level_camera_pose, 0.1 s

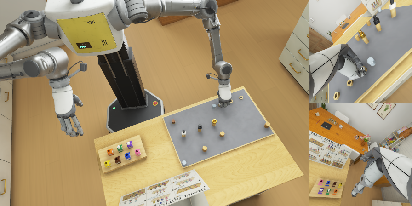R -374 706 369, 0 100 0, 5 0 -100, 104, tips 9 -10 133, 25 112 135, 7 113 135, -11 113 131. L 249 1221 676, 0 100 0, -9 0 100, 4, tips 16 -36 135, 17 -65 137, 7 -47 81, -11 -44 71. Base. Camera 1253, -11 86 50, 99 13 0
R406676342500600500505500400104t500500500i500500500m500500500r500500500 L562805419500600500491500600004t500500500i500500500m500500500r500500500 B500500500

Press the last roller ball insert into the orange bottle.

L562806419500600500491500600000t500493498i501511497m500500498r500500498
